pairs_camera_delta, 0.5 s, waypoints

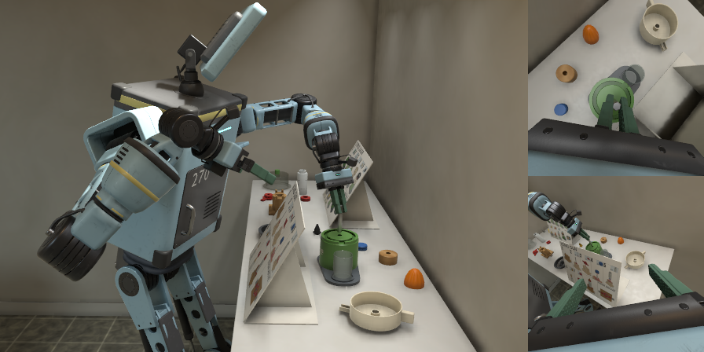R -24 -8 1127, 67 42 62, 59 21 -78, 110. L 239 104 1592, 20 97 -11, -87 12 -48, 11. Base. Camera 714, 1 -96 -26

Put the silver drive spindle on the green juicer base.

R: position x=+0 y=+0 z=+0 | L: position x=+0 y=+4 z=+1 rotation rx=-0.1 ry=-0.1 rz=+0.0 grip=-11 | base forward=+0 left=+0 turn_left=+0.0
